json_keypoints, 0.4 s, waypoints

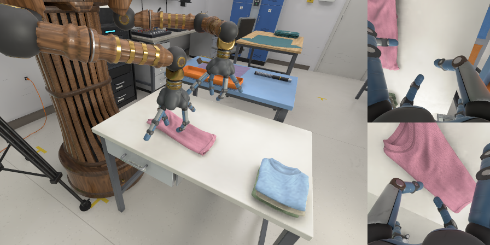R 665 -31 760, 0 0 -100, 100 -6 0, 46, tips 0 -33 179, 146 0 158, 0 32 179, -146 0 158. L 720 235 828, 1 -9 -100, -82 57 -6, 46, tips 0 33 179, 146 0 158, 0 -33 179, -146 0 158. Base. Camera 1063 -553 1231, -45 69 -57, 81 58 6
{"right": {"points": [664.9, -31.0, 879.9, 632.2, -29.3, 759.9, 697.8, -33.4, 759.9], "thumb": [0.0, -32.9, 178.7], "index": [146.0, 0.1, 157.6], "middle": [0.1, 32.5, 179.0], "ring": [-146.0, 0.1, 157.6]}, "left": {"points": [719.0, 245.8, 947.1, 693.4, 253.8, 825.6, 747.3, 216.1, 829.6], "thumb": [0.0, 32.8, 178.9], "index": [145.8, 0.1, 157.7], "middle": [0.1, -32.8, 178.8], "ring": [-145.6, 0.0, 157.6]}, "base": [0.0, 0.0, 0.000]}

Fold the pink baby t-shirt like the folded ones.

{"right": {"points": [665.0, -29.5, 842.6, 632.3, -27.8, 722.6, 697.9, -31.9, 722.7], "thumb": [0.0, -32.2, 178.7], "index": [146.2, 0.1, 157.9], "middle": [0.1, 32.1, 179.0], "ring": [-145.2, 0.1, 158.0]}, "left": {"points": [719.1, 245.9, 947.1, 693.4, 254.0, 825.6, 747.6, 216.1, 829.6], "thumb": [0.0, 32.6, 178.9], "middle": [0.1, -32.4, 178.8], "ring": [-145.7, 0.0, 157.6]}}
